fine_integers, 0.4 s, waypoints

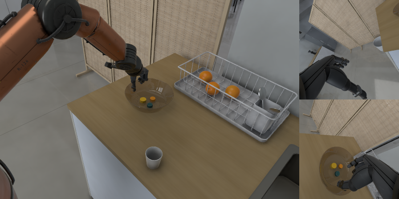R 538 -510 151, -1 0 -100, 89 -45 -1, 29, tips 13 11 105, 13 68 105, 5 36 63, -8 34 56. L 429 -10 288, 0 0 -100, -100 0 0, 81, tips 13 10 103, 18 -89 104, 3 -89 105, -11 -90 102. Camera -236 -549 741, 76 -1 -65, 2 -100 5
53817,-51028,15124,-26737,-16420,55,2914,1269,1052,10466,1288,6806,10549,506,3646,6252,-829,3380,5604,42950,-1011,28755,-22210,22206,0,8060,1261,1029,10332,1775,-8900,10427,338,-8949,10526,-1056,-9013,10209

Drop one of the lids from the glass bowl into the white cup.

61029,-52902,6562,-27995,-14350,-44,2917,1281,1019,10468,1291,6825,10550,506,3642,6184,-829,3379,5614,42945,-1001,28756,-22204,22215,4,8060,1261,1029,10332,1775,-8900,10427,338,-8949,10526,-1056,-9013,10209
